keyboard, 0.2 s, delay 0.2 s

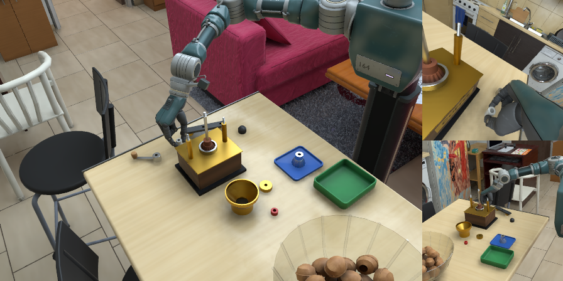R -150 758 837, 17 97 -18, -76 1 -65, 6, tips 15 33 124, 16 61 125, 7 45 62, -10 42 56, -22 42 51. Camera 796, -5 67 74, 100 7 0

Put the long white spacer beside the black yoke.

> f3 x6 thumb -1 -4 2 index -1 4 2 ring 0 1 -1
